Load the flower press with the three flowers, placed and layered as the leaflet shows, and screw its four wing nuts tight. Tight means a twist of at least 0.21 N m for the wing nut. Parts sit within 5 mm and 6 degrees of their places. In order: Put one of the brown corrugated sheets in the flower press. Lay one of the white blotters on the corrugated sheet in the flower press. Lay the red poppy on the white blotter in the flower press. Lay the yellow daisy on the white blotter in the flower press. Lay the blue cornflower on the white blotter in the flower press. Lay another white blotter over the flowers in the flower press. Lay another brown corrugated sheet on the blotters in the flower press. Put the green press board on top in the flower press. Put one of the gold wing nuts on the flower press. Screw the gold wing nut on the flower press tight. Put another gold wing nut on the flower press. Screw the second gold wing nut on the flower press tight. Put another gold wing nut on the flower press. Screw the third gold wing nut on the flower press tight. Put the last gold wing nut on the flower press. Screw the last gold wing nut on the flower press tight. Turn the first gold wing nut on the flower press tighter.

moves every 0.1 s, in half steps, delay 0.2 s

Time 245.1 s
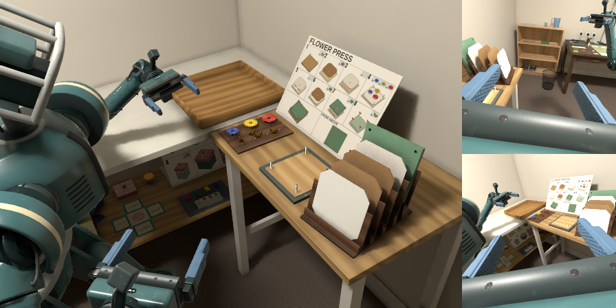C536 R459609353524509597597500476110e408668307 L448625490556507417418514445110e357667535

hold
R500496500 L500496500
R500488500e500488500 L500488500e500488500
R500476500e498476501 L500476500e499474498
R500464500e498464501 L500464500e499464498
R500456500e502456499 L500456500e501458502
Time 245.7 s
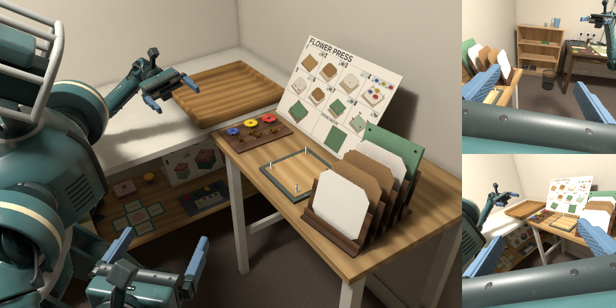C536 R459607353524509597597500476110e408667306 L448623490556507417418514445110e357666535

R500448500e504450495 L500448500e504454507
R500452500e502454496 L500452500e503456505
R500458500e502458499 L500458500e500460500
R500460500e500460500 L500460500e499460498
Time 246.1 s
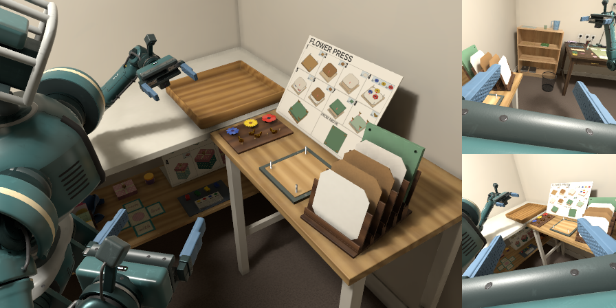C536 R459596353524509597597500476110e409658306 L448613490556507417418514445110e358657535

R500460500e500460500 L500458500e500460500
R500462500e498462501 L500462500e499460498
R500462500e498462501 L500462500e499460498
R500460500e500460500 L500460500e499460498
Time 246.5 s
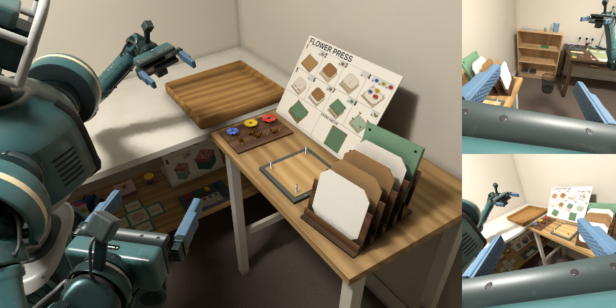C536 R459587353524509597597500476110e409648306 L448604490556507417418514445110e358648536

R500460500e500460500 L500460500e500460500
R500460500e500460500 L500460500e500460500
R500460500e500460500 L500460500e500460500
R500460500e500460500 L500460500e499460498
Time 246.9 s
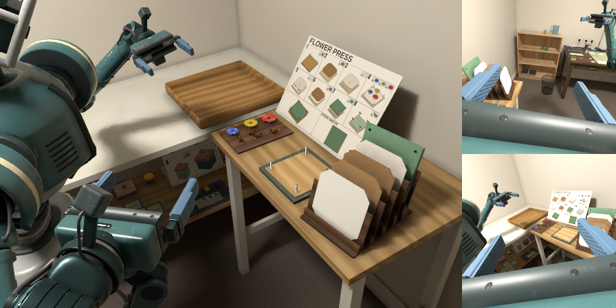C536 R459579353524509597597500476110e409640306 L448595490556507417418514445110e358639536

R500460500e500460500 L500460500e500460500
R500462500e500462500 L500462500e499462498
R500466500e498464504 L500466500e498464497
R500476500e495474508 L500476500e495470491
